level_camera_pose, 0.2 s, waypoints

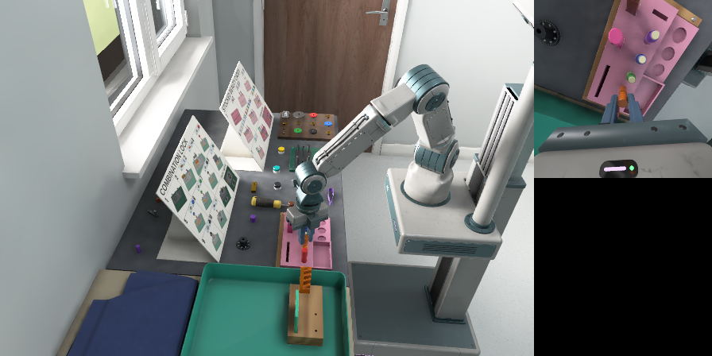R 111 920 897, -1 100 -1, 91 1 42, 17. Base. Camera 1005, 0 61 79, 100 0 0
R528730474499600499591501542017 B500500500

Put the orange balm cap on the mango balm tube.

R528732474499600499591501542000
